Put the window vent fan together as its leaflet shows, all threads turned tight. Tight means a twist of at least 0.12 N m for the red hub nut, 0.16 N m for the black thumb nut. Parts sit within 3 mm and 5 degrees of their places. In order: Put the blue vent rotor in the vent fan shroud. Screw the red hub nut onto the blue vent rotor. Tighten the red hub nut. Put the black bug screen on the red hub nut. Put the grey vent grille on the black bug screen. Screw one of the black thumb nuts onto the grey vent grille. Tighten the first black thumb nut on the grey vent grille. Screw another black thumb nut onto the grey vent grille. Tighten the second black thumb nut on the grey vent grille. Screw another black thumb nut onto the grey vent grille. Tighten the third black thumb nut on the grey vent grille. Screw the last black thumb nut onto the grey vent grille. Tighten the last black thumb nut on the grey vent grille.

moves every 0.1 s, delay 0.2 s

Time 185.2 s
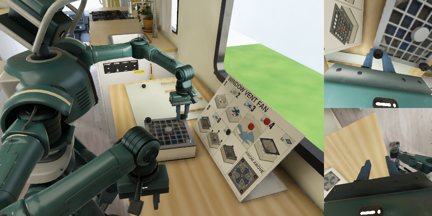C533 R490627334500600503401500485043e431582287 L524646455500600500401500485025e474585510

L500500500500557500500
L500500500500557500500
L500500500500557500500
L500500500500558500500e501498499
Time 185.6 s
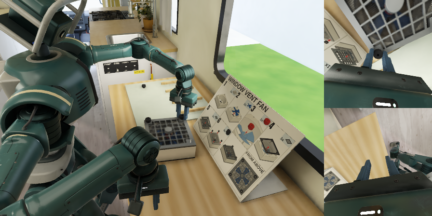C533 R490627334500600503401500485043e431582287 L524646455500600500417500555025e474585510

L500500500500557500500
L500500500500557500500
L500500500500557500500
L500500500500557500500e500498500
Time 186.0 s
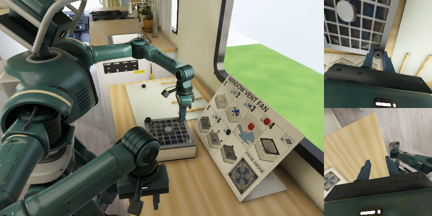C533 R490627334500600503401500485043e431582287 L524646455500600500497500600025e474585510

L500500500500557500500
L500500500500557500500
L500500500500557500500e500500500
L500500500500558500500
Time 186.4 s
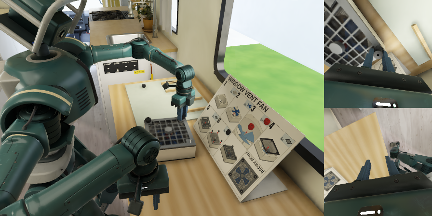C533 R490627334500600503401500485043e431582287 L524646454500600500573500568025e474585510

L500500500500557500500
L500500500500557500500e500499500
L500500500500557500500
L500500500500557500500
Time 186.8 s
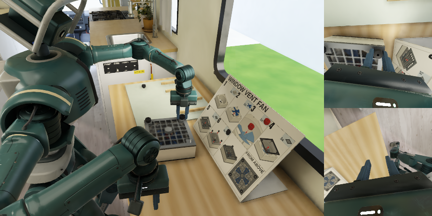C533 R490627334500600503401500485043e431582287 L524646454500600500600500490025e474586510

L500500500500557500500e501499499
L500500500500555500500
L500500500500546500500
L500500500500535500500
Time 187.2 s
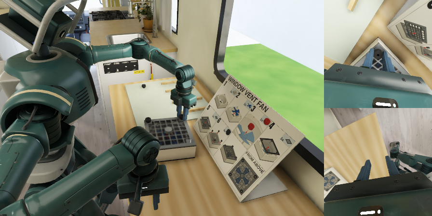C533 R490627334500600503401500485043e431582287 L524646454500600500559500420025e474586510

L500500500500519500500
L500500500500507500500
hold
hold
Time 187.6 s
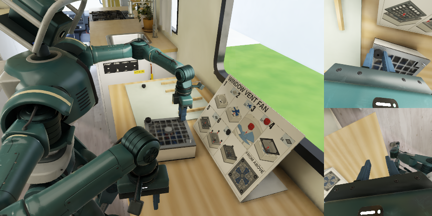C533 R490627334500600503401500485043e431582287 L524646454500600500522500402024e474586510

L500500500500509500500
L500500500500517500500e500497500
L500500500500521500500
L500500500500520500500
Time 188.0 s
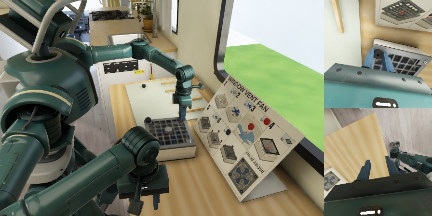C533 R490627334500600503401500485043e431582287 L524646455500600500516500401024e474586510

L500500500500513500500
L500500500500506500500
hold
hold
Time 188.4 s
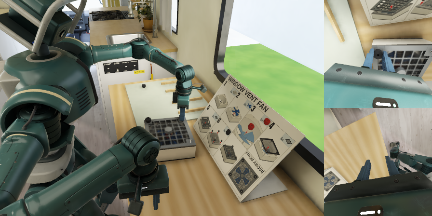C533 R490627334500600503401500485043e431582287 L524646455500600500491500400024e474586510

L500500500500501500515
L500499499
L499491500
L498483504500496500500
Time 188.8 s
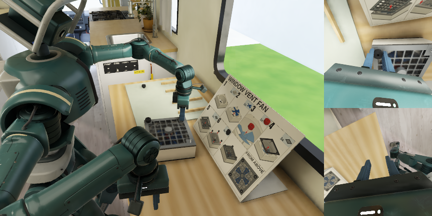C533 R490627334500600503401500485043e431582287 L524646454500600500490500401028e474586510

L492482517500476500500
L485486530500456500504e483490530
L480495541500445500500e477492537
L477503547500443500500
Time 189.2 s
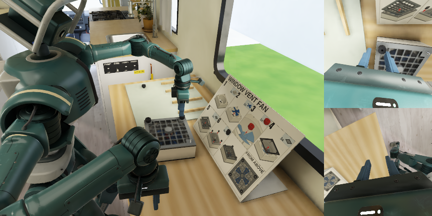C533 R490627333500600503401500485043e431582287 L521640459500600500513500401042e472583513

L475508550500443501500
L475508551500443501500
L476508550500443500500e462503535
L476508550500443500500e460502531
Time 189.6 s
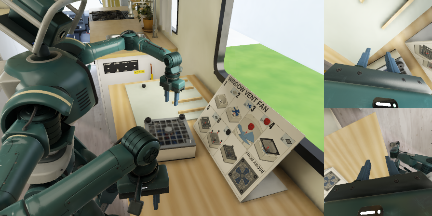C533 R490627334500600503401500485043e431582287 L511642480500600500583500444043e460582530

L475508550500444501500e458501528
L475508550500444501500e458502524
L476507550500443500500e457502521
L476507550500443500500
